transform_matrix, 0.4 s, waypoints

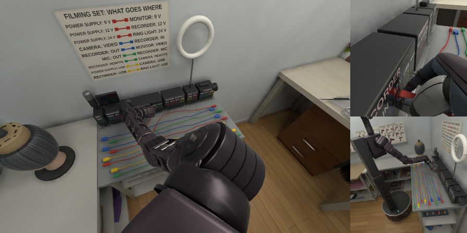R 505 -461 54, 46 -44 -77, -66 -75 3, 0, tips 14 32 104, 13 51 105, 5 38 53, -8 36 47, -18 35 43. Base. Head -59 52. Camera 87 -66 697, 31 -53 -79, -86 -51 0
matrix: 0.588 -0.665 0.461 0.505 -0.500 -0.747 -0.439 -0.461 0.636 0.028 -0.772 0.054; gripper: 0.000; thumb: 0.014 0.032 0.104; index: 0.013 0.051 0.105; middle: 0.005 0.038 0.053; ring: -0.008 0.036 0.047; little: -0.018 0.035 0.043
base: 0.000 0.000 0.000
head: -1.038 0.908

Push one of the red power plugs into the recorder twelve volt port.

matrix: 0.588 -0.662 0.465 0.506 -0.496 -0.749 -0.440 -0.461 0.639 0.028 -0.768 0.054; thumb: 0.013 0.030 0.104; index: 0.013 0.052 0.105; middle: 0.005 0.038 0.054; little: -0.018 0.034 0.044
